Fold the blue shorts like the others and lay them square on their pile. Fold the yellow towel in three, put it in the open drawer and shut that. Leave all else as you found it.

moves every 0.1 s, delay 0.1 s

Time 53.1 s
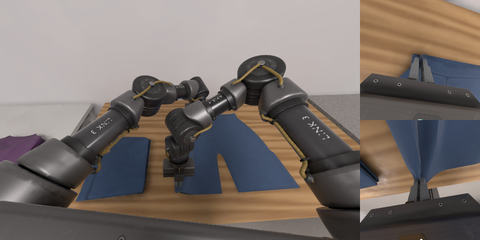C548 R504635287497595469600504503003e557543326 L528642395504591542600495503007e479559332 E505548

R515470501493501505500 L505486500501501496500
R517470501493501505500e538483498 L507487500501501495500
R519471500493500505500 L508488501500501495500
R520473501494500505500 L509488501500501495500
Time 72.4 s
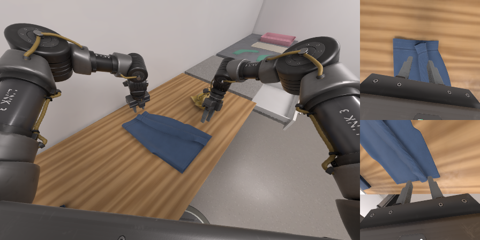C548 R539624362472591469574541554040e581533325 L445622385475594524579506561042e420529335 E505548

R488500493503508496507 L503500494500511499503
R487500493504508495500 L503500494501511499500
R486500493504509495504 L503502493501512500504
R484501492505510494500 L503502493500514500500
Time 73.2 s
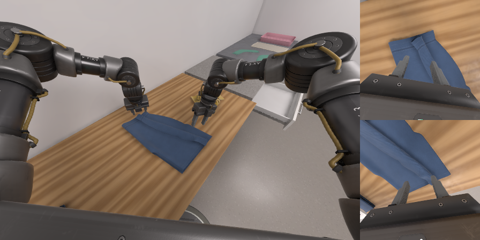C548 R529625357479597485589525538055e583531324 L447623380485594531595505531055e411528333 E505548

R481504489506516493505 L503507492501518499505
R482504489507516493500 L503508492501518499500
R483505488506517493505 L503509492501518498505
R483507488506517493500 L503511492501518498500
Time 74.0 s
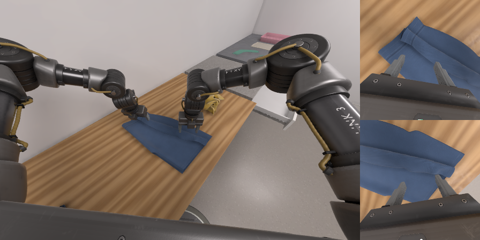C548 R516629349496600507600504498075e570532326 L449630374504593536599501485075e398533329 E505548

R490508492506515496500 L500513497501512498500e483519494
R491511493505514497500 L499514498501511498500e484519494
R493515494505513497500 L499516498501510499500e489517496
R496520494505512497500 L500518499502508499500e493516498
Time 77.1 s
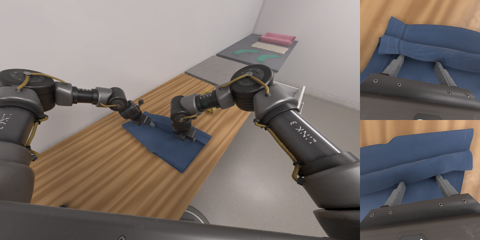C548 R515650352512597523590500456079e556549327 L454650382519591537589500455079e396552330 E505548

R507495514 L506495512
R507495513 L505495511
R504496509 L504496507
Re500497500
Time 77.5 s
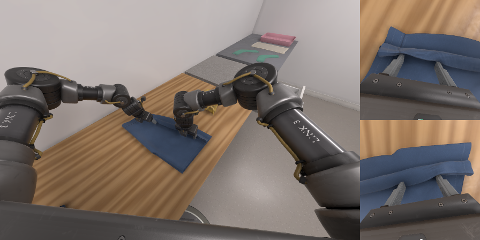C548 R517648358512597523590500456079e558548327 L456648386519591537589500455079e399551331 E505548

hold
hold
hold
hold
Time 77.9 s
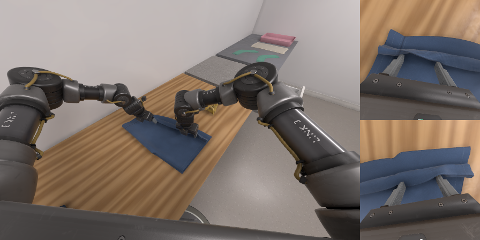C548 R518648359512597523590500456079e558548327 L457648387519591538589500455079e400552332 E505548

R504500507 L503500507
R508500514 L506500513500499499500
R511501520 L509500518
R511501521 L509500519
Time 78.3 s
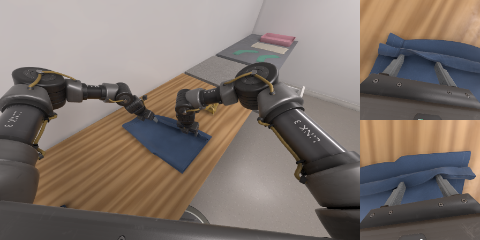C548 R520648362512597523590500456079e558548327 L458648390519591538590500456079e402552333 E505548

R510501521 L509500520501500500500
R510500521 L509500520
R510500521 L510500519
R511500521 L510500519
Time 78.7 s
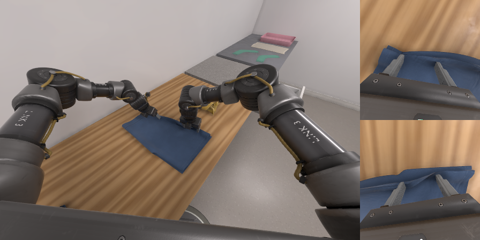C548 R524649370512597523590500456079e559549327 L462648398519590538590500456079e408553335 E505548

R509499518 L509499517
R507495515 L507495514
R505487511 L504487510
R504479509 L503480507
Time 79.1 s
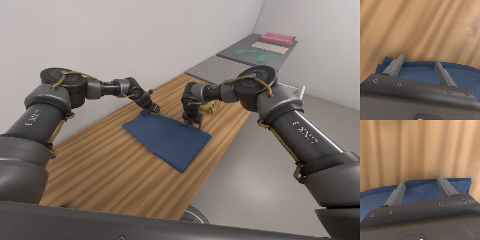C548 R527648377512597523590500456079e559550327 L465647404519591538590500456079e414555337 E505548

R503476505 L502477504
R502477502500501500500 L502479502
R501479500499501501500e502482498 L500480499499501501500e501482500
R499480499498502501500 L498481496497502502500
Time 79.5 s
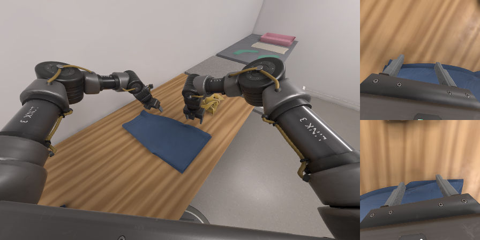C548 R528639379512597523589500455079e561545327 L466639406519590538590500456079e415550337 E505548

R498480497498502501500 L497480493496502502500
R497480494497503502500 L496480491495503503500
R497481492496504502500 L494481488494504503500
R496482491495505503500 L493481486494504504500
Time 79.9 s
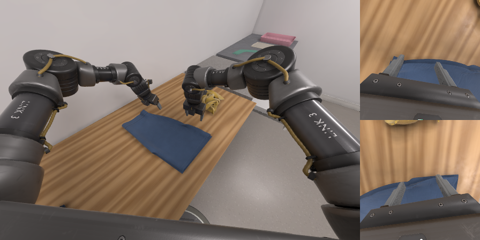C548 R527631377510598520588500452079e561538326 L464631403517593533588500453079e415543337 E505548

R495481489495505503500 L491481483493505504500
R494483487495505503500 L491482482493505504500
R496489490 L494488487494503503500
R498495495 L497495493
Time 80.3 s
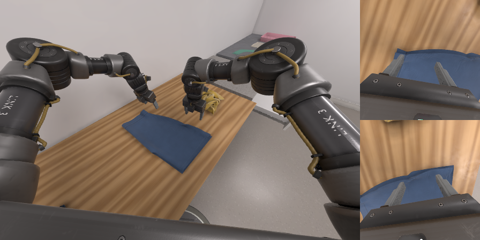C548 R525624373508599513585500447079e562534326 L461624397514596524585500447079e414536335 E505548

R500499499499500500500
hold
hold
hold
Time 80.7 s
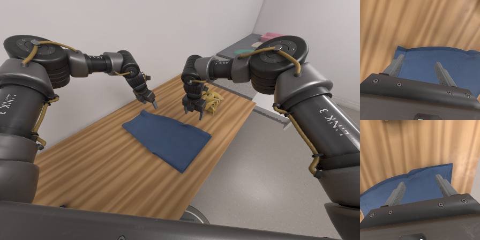C548 R525624372507599512584500446079e562533325 L460624396514597522585500447079e415534335 E505548

R500500500
hold
L497501498501502499500
L493502495501503499500
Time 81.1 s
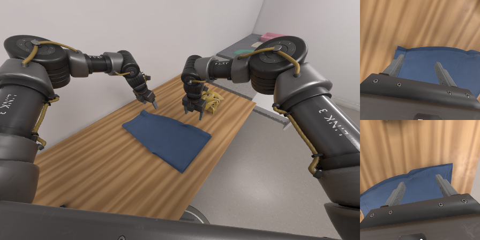C548 R525624373507599512584500446079e562533326 L460624396514597522585500447079e415534335 E505548

L489503492501503499500
L489503491501503499500
L489504492501503499500
L489504493501503500500
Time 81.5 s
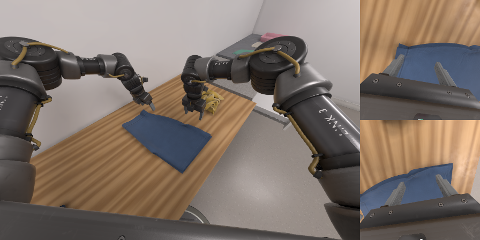C548 R525624373507599512584500446079e562533326 L457625393516596523582500443079e409535334 E505548

L489506492501503500500
L488506491501503499500
L488507491501503499500
L488508492501503499500
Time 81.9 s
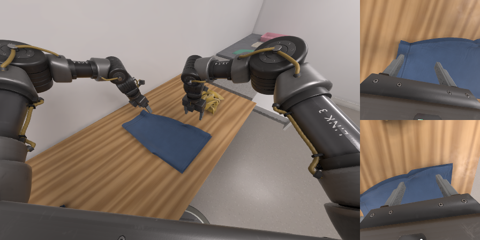C548 R525624373507599512584500446079e562533325 L452627390518596524580500440079e403536331 E505548

L489510493501503499500
L489511493
L490512493501502500500
L491513494501502500500
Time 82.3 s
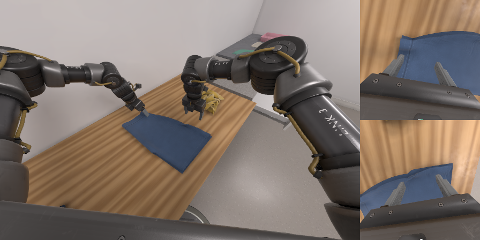C548 R525624373507599512584500446079e562533325 L448631387519595524578500438079e398538329 E505548

L493515495
L494517497
L495522497
L496526498
